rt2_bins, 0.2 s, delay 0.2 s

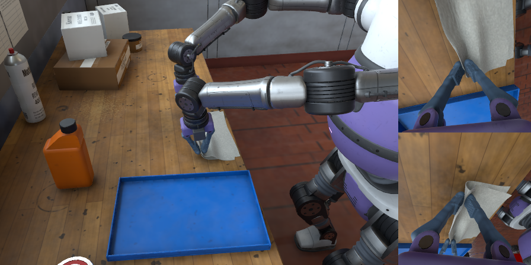R 596 -209 33, -13 7 -99, -99 0 13, 2. L 596 -7 32, -13 -17 -98, -99 0 13, 2. Camera 709 722 645, -12 -79 -60, -99 15 0

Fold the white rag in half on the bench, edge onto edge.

0 128 128 128 128 129 128 255 128 128 127 128 128 128 253
